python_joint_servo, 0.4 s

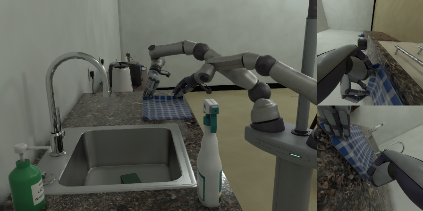R joints 59 35 47 46 91 -132, 398 -648 947, 49 1 -87, 43 86 26, 0, tips 17 41 137, 23 58 139, 5 56 140, -12 53 134. L joints -74 78 43 30 21 -96, 268 -562 943, 50 -54 -67, 65 75 -12, 0, tips 15 -42 138, 23 -58 138, 5 -55 139, -12 -52 134. Camera 1336 766 1387, -55 -78 -28, -81 58 -3
right.servo_j([1.029, 0.610, 0.823, 0.803, 1.596, -2.303])
right.gripper.move(0.000)
right.move_thumb(0.017, 0.041, 0.137)
right.move_index(0.023, 0.058, 0.139)
right.move_middle(0.005, 0.056, 0.140)
right.move_ring(-0.012, 0.053, 0.134)
left.servo_j([-1.287, 1.358, 0.745, 0.520, 0.370, -1.670])
left.gripper.move(0.000)
left.move_thumb(0.015, -0.042, 0.138)
left.move_index(0.023, -0.058, 0.138)
left.move_middle(0.005, -0.055, 0.139)
left.move_ring(-0.012, -0.052, 0.134)

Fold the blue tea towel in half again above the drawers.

right.servo_j([1.029, 0.611, 0.823, 0.803, 1.596, -2.302])
right.gripper.move(0.006)
right.move_thumb(0.017, 0.035, 0.136)
right.move_index(0.024, 0.069, 0.139)
right.move_middle(0.005, 0.070, 0.139)
right.move_ring(-0.013, 0.068, 0.135)
left.servo_j([-1.286, 1.357, 0.744, 0.521, 0.371, -1.671])
left.gripper.move(0.003)
left.move_thumb(0.016, -0.037, 0.137)
left.move_index(0.024, -0.069, 0.138)
left.move_middle(0.005, -0.067, 0.139)
left.move_ring(-0.013, -0.067, 0.135)
